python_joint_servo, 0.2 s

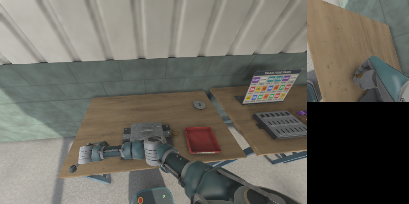R joints 43 -18 -92 63 19 -81 53, 379 262 840, -11 -35 -93, 84 46 -28, 0, tips 15 39 124, 16 58 125, 7 45 63, -10 42 57, -22 41 51. Torso joints 847. Base. Head -8 47. Camera 132 -10 1568, 67 -10 -73, -14 -99 0
arm.servo_j([0.745, -0.307, -1.598, 1.098, 0.325, -1.409, 0.922])
arm.gripper.move(0.000)
arm.move_thumb(0.015, 0.039, 0.124)
arm.move_index(0.016, 0.058, 0.125)
arm.move_middle(0.007, 0.045, 0.063)
arm.move_ring(-0.010, 0.042, 0.057)
arm.move_little(-0.022, 0.041, 0.051)
torso.move(0.847)
base.move(0.000, 0.000, 0.000)
head.move(-0.141, 0.819)

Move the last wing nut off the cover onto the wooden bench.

arm.servo_j([0.743, -0.234, -1.580, 1.226, 0.299, -1.386, 0.964])
arm.move_thumb(0.016, 0.051, 0.119)
arm.move_index(0.018, 0.045, 0.120)
arm.move_ring(-0.010, 0.042, 0.056)
arm.move_little(-0.022, 0.042, 0.051)
